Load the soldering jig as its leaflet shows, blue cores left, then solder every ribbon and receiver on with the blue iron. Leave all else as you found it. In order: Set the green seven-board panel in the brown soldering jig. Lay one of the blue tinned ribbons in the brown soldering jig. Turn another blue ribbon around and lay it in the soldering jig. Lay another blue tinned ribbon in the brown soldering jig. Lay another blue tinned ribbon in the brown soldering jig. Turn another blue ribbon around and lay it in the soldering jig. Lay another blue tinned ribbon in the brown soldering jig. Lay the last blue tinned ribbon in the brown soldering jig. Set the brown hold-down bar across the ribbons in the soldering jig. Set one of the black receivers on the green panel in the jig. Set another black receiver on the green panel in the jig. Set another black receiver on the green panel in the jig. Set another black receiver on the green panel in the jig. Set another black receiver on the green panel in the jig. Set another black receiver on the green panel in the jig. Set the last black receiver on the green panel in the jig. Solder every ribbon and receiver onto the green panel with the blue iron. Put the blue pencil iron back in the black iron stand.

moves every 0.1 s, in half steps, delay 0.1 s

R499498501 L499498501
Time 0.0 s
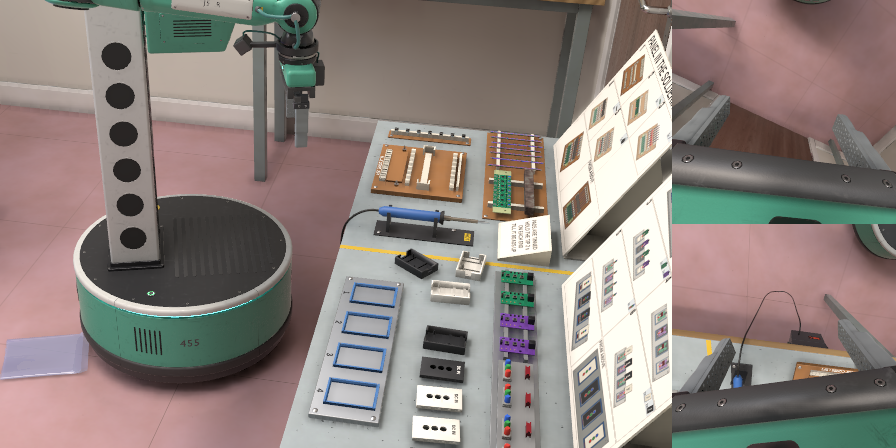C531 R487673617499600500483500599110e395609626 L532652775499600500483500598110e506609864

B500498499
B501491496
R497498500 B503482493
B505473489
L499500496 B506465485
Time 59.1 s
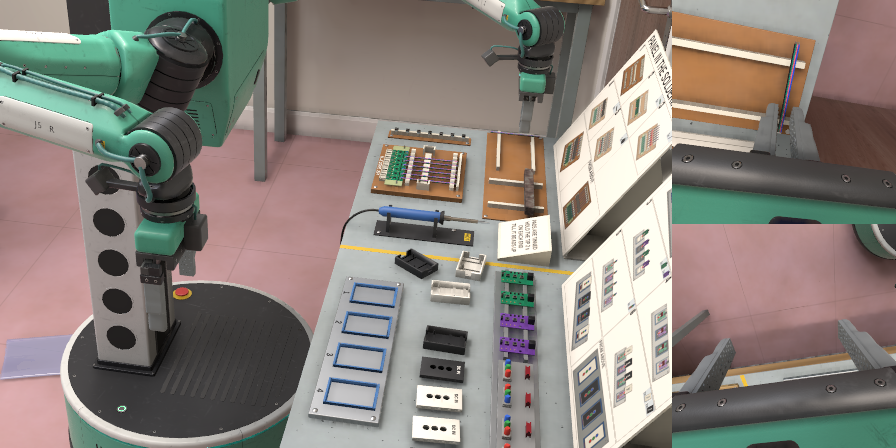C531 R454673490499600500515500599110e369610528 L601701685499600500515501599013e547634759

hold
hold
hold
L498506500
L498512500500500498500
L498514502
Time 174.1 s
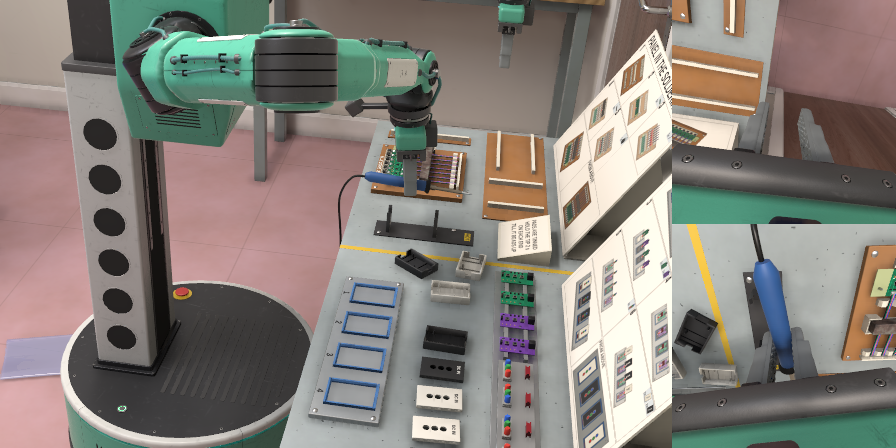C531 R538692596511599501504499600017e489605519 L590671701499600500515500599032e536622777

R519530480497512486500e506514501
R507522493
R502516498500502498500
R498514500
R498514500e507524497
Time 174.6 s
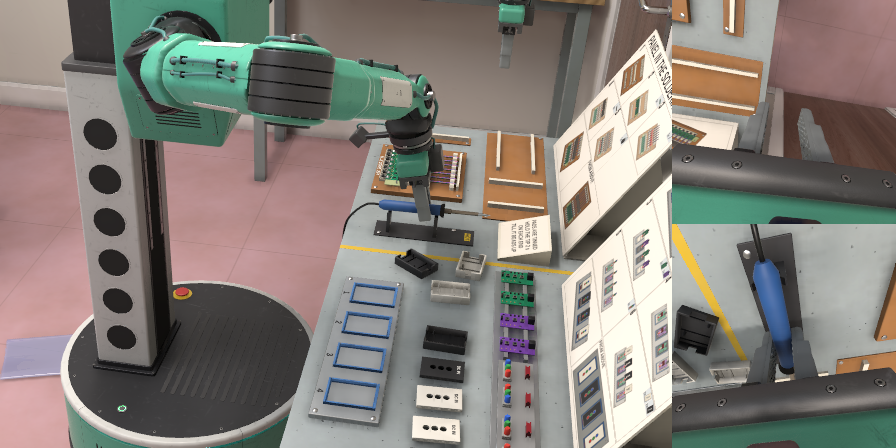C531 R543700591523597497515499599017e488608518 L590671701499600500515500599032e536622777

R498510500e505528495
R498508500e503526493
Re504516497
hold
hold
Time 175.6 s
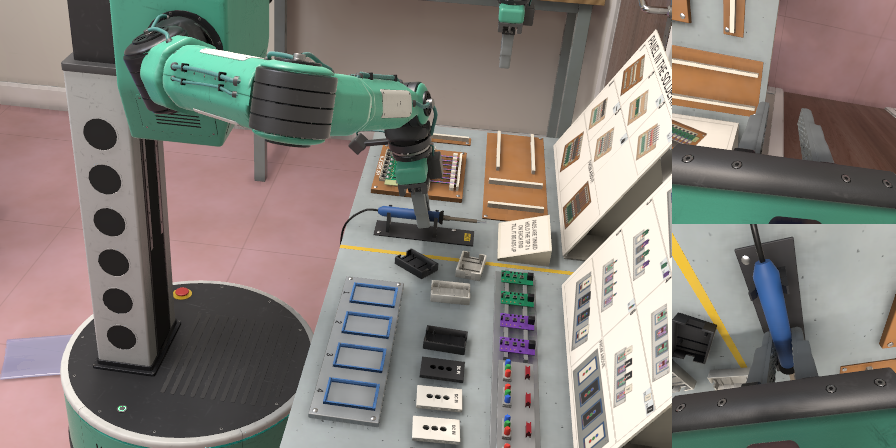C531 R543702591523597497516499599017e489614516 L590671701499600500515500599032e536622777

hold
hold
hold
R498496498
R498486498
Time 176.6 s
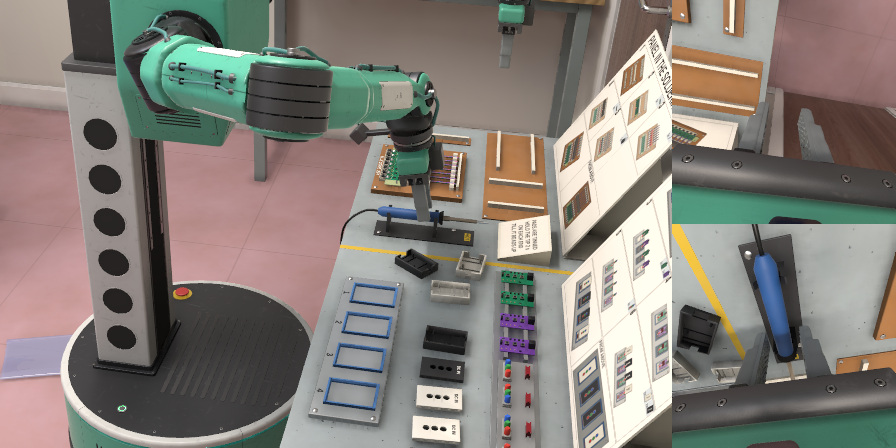C531 R543696591519598498516499599033e487610516 L590671701499600500515500599032e536622777

R488412502503498528500e496462511
R489424504503500524500e500470512
R492450502503500516500
R496474501502500508500
hold
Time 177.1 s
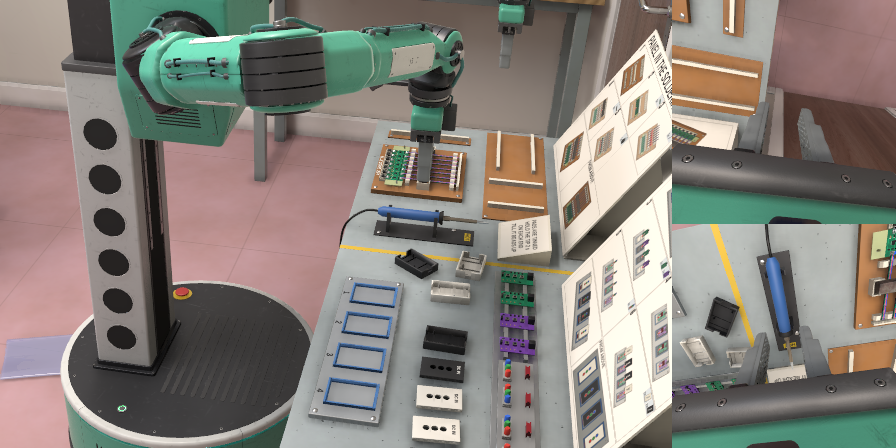C531 R541679591500600501515499599033e486604518 L590671701499600500515500599032e536622777

hold
hold
hold
hold
hold
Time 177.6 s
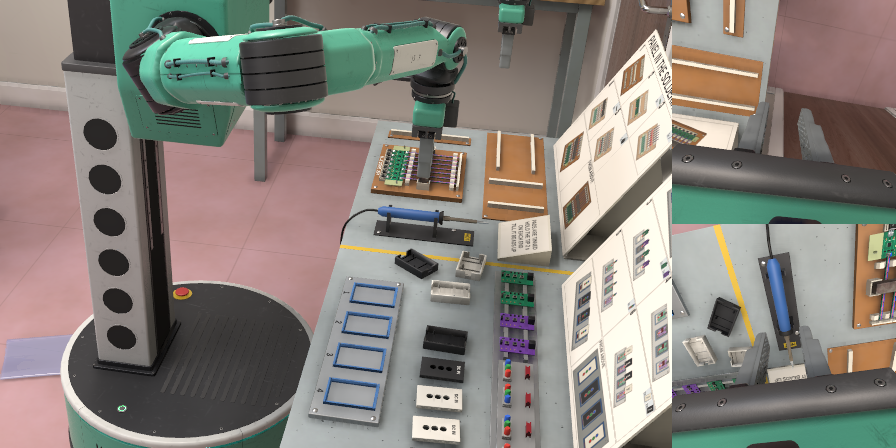C531 R541678591499600501515499599033e486604518 L590671701499600500515500599032e536622777

hold
hold
hold
hold
hold
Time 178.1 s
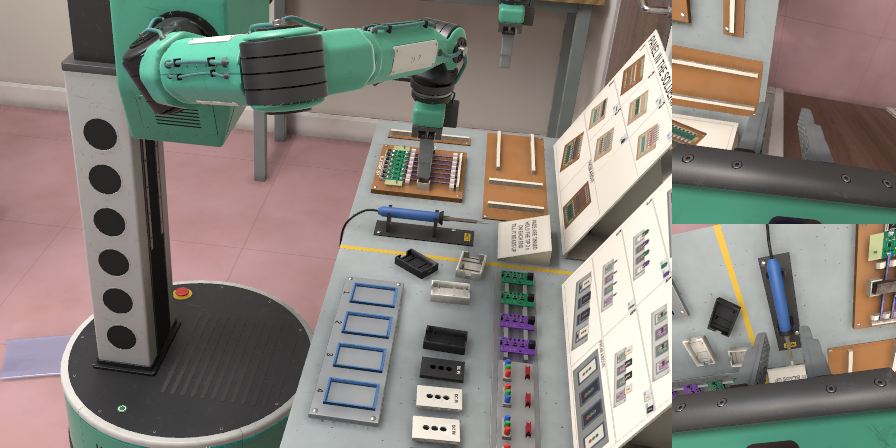C531 R541678591499600501515499599033e486604518 L590671701499600500515500599032e536622777

hold
hold
hold
hold
hold
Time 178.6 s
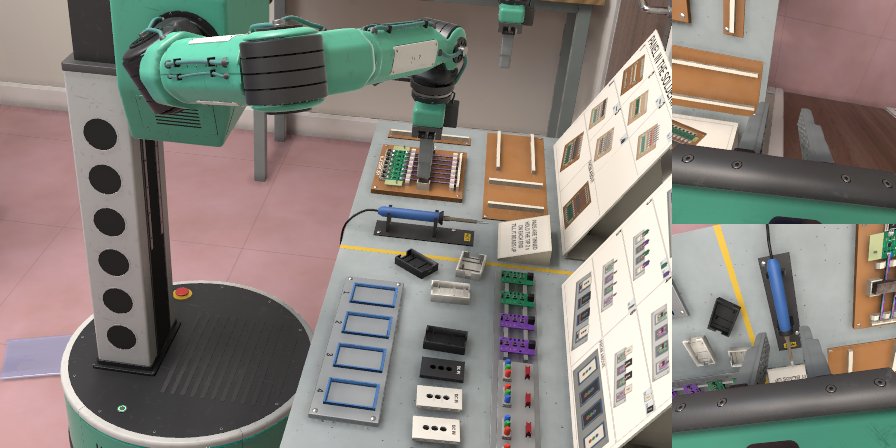C531 R541678591499600501515499599033e486604518 L590671701499600500515500599032e536622777

hold
hold
hold
hold
hold
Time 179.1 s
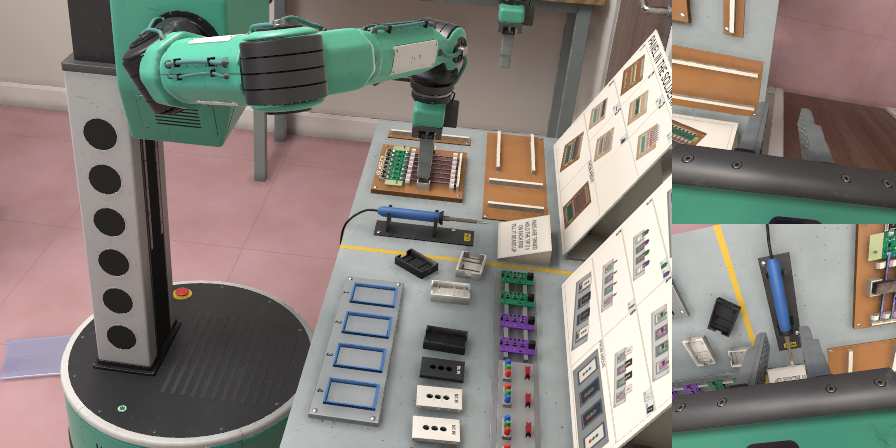C531 R541678591499600501515499599033e486604518 L590671701499600500515500599032e536622777

hold
hold
hold
hold
hold
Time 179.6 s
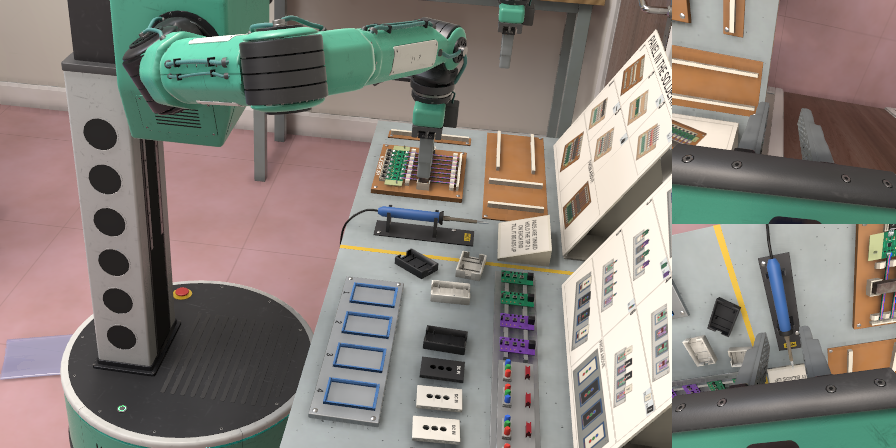C531 R541678591499600501515499599033e486604518 L590671701499600500515500599032e536622777

done
